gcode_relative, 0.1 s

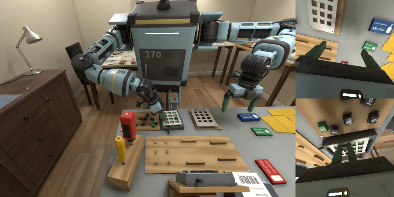R 334 40 33, -10 46 -88, -97 -23 0, 17. L 345 370 127, 1 -1 -100, -17 99 -1, 110. Base. Camera 901 62 510, -83 -16 -53, -17 98 -3

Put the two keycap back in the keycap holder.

T1 G91 G1 X0.0 Y0.0 Z13.0 A0.0 B0.0 C0.0 S14.3
